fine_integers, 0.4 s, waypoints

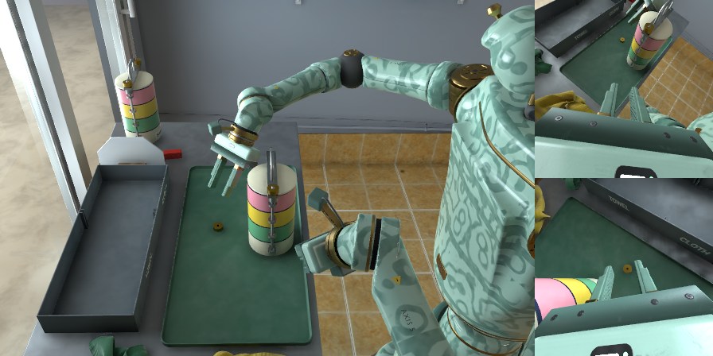R 637 -210 132, 41 43 -80, 73 -68 0, 38. L 458 102 261, 34 -62 -71, -88 -48 0, 22. Base. Camera 545 688 906, -2 -77 -64, -100 2 0
63677,-20993,13227,-25424,-11025,-8398,3761,45752,10218,26137,22254,-13182,9196,2207,0,0,0

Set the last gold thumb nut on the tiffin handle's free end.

64056,-20253,4946,-24430,-10610,-10021,3761,45736,10199,26137,22256,-13184,9198,2207,-3,5,-2
